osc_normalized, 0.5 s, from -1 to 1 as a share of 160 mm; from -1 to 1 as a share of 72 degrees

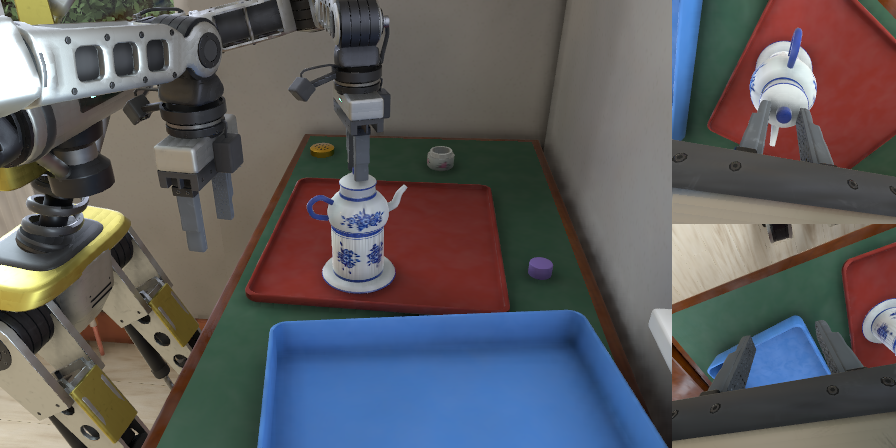R 320 -140 217, 0 0 -100, 0 100 0, 67. L 446 96 199, 0 0 -100, -45 89 0, 30. Base. Camera 629 -694 563, -23 84 -49, 97 25 -3

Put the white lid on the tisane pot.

[0.000, 0.000, 0.000, 0.000, 0.000, 0.000, -0.22, 0.061, 0.286, 0.313, 0.000, 0.000, 0.000, 0.46, 0.000, 0.000, 0.000]
